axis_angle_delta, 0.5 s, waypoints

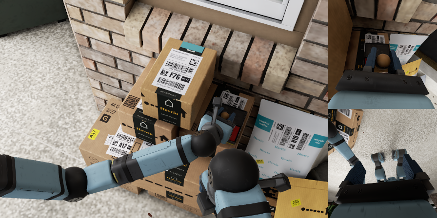R 563 19 1001, 0 0 -100, 0 -100 0, 94. L 780 360 729, 74 56 -37, 60 -80 0, 30. Camera 395 -155 1674, 18 54 -82, 94 -35 -2

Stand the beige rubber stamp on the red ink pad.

right position: 0.0 0.0 0.0
left position: 1.0 0.9 -2.5; rotation: -0.11 -0.84 0.53 0.4; gripper: 2.5
